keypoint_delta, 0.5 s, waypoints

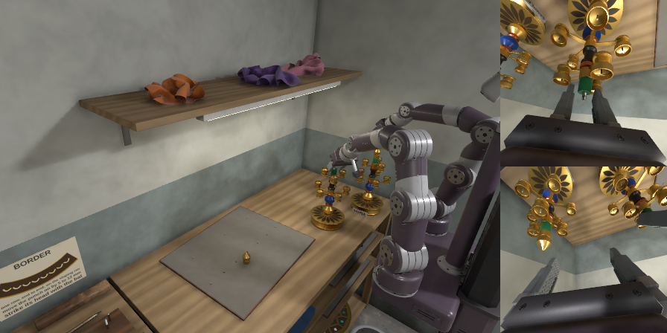R 539 465 1241, -34 79 51, -83 0 -55, 94. L 376 557 1174, -12 75 65, -98 0 -17, 35. Base. Camera 843, 1 43 90, 100 -2 0

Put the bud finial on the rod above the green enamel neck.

R500500500 L501493481489501497510501501 B500500500
